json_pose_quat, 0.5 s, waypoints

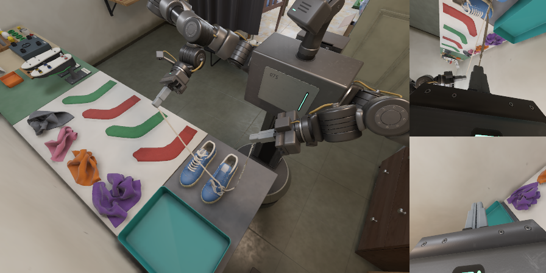R 546 -273 473, 96 8 -26, -8 -82 -56, 1. L 447 41 446, 35 -74 -58, 91 42 1, 0. Base. Camera 767 147 920, -41 -39 -83, -65 76 -4
{"right": {"position": [0.546, -0.273, 0.473], "rotation": [0.210, -0.765, 0.211, -0.570], "gripper": 0.001}, "left": {"position": [0.447, 0.041, 0.446], "rotation": [0.390, 0.479, 0.747, -0.244], "gripper": 0.000}, "base": [0.000, 0.000, 0.000]}

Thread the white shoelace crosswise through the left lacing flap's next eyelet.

{"right": {"position": [0.545, -0.274, 0.473], "rotation": [0.211, -0.765, 0.211, -0.571], "gripper": 0.000}, "left": {"position": [0.370, 0.044, 0.350], "rotation": [0.327, 0.627, 0.629, -0.323]}}
